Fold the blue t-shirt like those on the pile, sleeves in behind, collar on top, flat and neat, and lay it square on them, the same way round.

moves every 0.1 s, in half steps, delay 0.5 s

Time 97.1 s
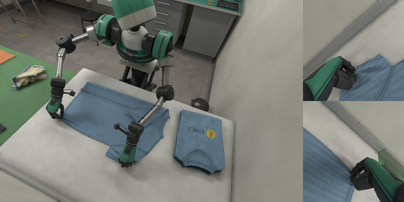C555 R369709364499600498466498406000t517547621i520561626m504558625r487553621l472555609e362652472 L477711299498600497538504592000t516454620i520440624m504440624r487443622l472441609e535677392

Li499518493m500509497l500501500
hold
L500510503r500501500
Lt503477488
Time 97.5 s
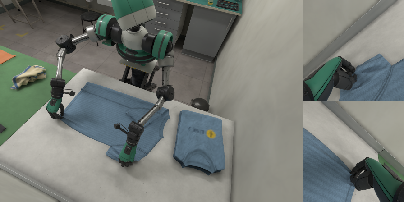C555 R369709364499600498466498406000t517547621i520561626m504558625r487553621l472555609e362652472 L478711299498600496538504592000t516454621i521440625m504440624r487444622l473442609e535677392

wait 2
Ll500501500
L502510501i500519493
hold
Lr500501500
Lm500509496
Lt503476487
R498500499 L500504503
R500496500 L502496504501500498500
R500492500497500500500 L504486505
R500490500 L502474507497500500500
R500488503496500502500 L501468508
R502488504496500502500 L503468510
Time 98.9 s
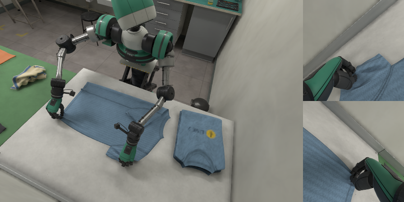C555 R369709364499600498466498406000t517547621i520561626m504558625r487553621l472555609e362652472 L478711300498600497538504592000t516454621i521440625m504441625r487445622l472444609e535677392

R502488504496500502500 L504466511499500502500
R503488502497500500500 L505464514496500502500
R502488504494500501500 L507466518
R502488507494500501500 L507466520496500502500
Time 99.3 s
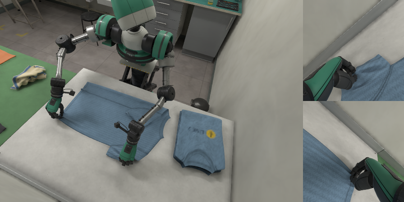C555 R369708363499600496466496406000t517547621i520561626m504558625r487553621l472555609e362652473 L478708301498600496538505592000t516454621i521440625m503441625r487446622l472444609e537677393

R501488508496500502500 L509462522494500501500
R501486508495500504500 L509462524494500501500
R503488510493500502500 L510464527496500502500
R504490511493500502500 L510466530495500504500
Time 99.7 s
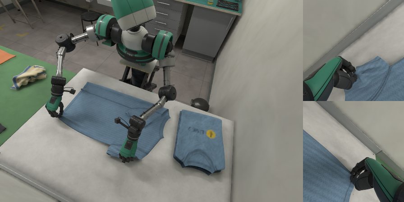C555 R369705364498600494466493406000t517547621i520561626m504558625r487553621l472555609e361651475 L479701303498600494538507592000t516454621i521440625m503441625r487446622l472444609e540678393

R504488511494500501500 L510470533495500504500
R506488512494500501500 L510472533493500502500
R506492512493500502500 L513476532494500501500
R503494512493500502500 L512480534496500502500
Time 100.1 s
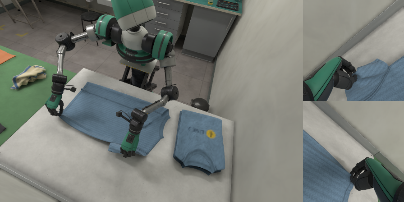C555 R369703365496599489466488407000t517547621i520561626m504558625r487553621l472555609e360651478 L481693308496599490538511592000t516454621i521440625m503441625r487446622l472444609e544679395

R503494512494500501500 L512480534496500502500
R503494512496500502500 L512482534496500502500
R506494512496500502500 L512484534494500501500
R505494514493500502500 L512486534494498501500
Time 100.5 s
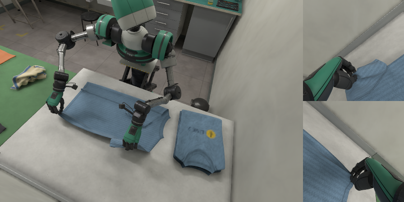C555 R370701368495599485466484407000t517547621i520561626m504558625r487553621l472555609e359650481 L483686315494599485537516591000t516454621i521440625m503441625r487446622l472444609e549681398

R503494512 L512488534496498502500
R503496512496500502500 L512490534496500502500
R504498511496500502500 L512492531496500502500
R504498511496500502500 L510494530
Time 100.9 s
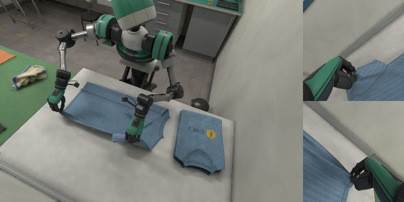C555 R371699370493598480466479408000t517547621i520561626m504558625r487553621l472555609e359650485 L486682322493598481537521591000t516454621i521440625m503441625r487446622l472444609e554682401

R503496510497500500500 L510496527497498500500
R503498510497500500500 L508496526
R502498507497500500500 L506498519499500502500
hold
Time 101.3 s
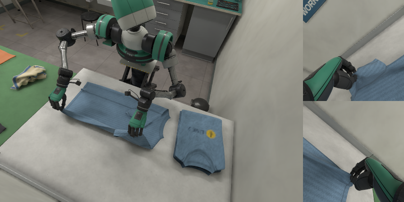C555 R372698373491597477466476409000t517547621i520562626m504558625r487553621l472555609e358649488 L488680329491597477536524590000t516454621i521440625m503441625r487446622l472444609e559684405

hold
hold
hold
hold
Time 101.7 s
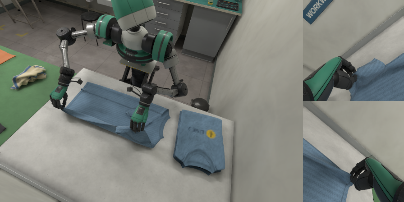C555 R372698374491596475467473410000t517547621i520562626m504558625r487553621l472555609e358649490 L490679334491596475535526590000t516454621i521440625m503441625r487446622l472444609e562685408

R500500500
R498500496 L500498497 B498500500
R496500492 L497500490 B496500500
R496498489 L497498488 B493500500
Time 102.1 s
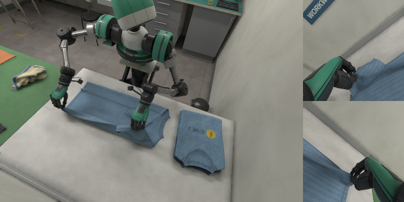C555 R373698374491596474467473410000t517547621i520562626m504558625r487553621l472555609e358649490 L490679335490596475535526590000t516454621i521440625m503441625r487446622l472444609e562685409

R494498485 L494498485 B491500500
R493498480 L493498482 B489500500
R492498477 L491498478 B487499500
R491498476 L492500474 B486499500
R489498474 L489498474 B485500500
